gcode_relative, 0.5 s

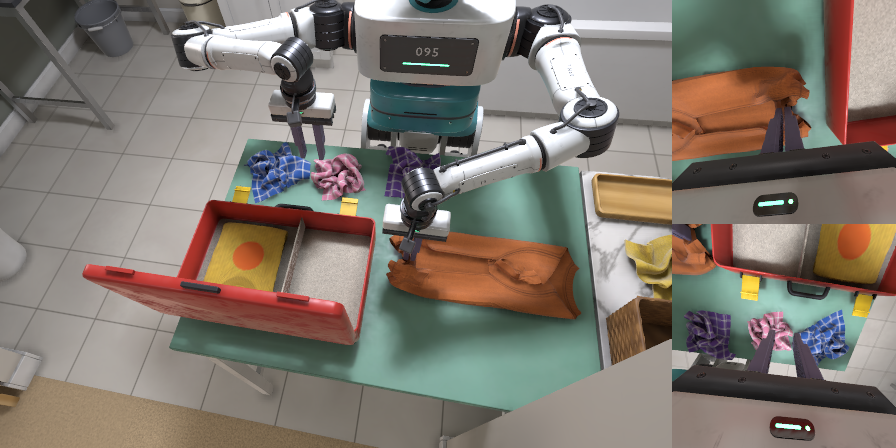R 325 -236 172, 0 0 -100, 0 -100 0, 33. L 492 16 46, 0 -2 -100, 0 -100 2, 4. Base. Camera 932 14 932, -48 -18 -86, -19 98 -9

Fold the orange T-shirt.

T2 G91 G1 X0.2 Y31.6 Z36.0 A-2.7 B0.3 C0.4 S3.8
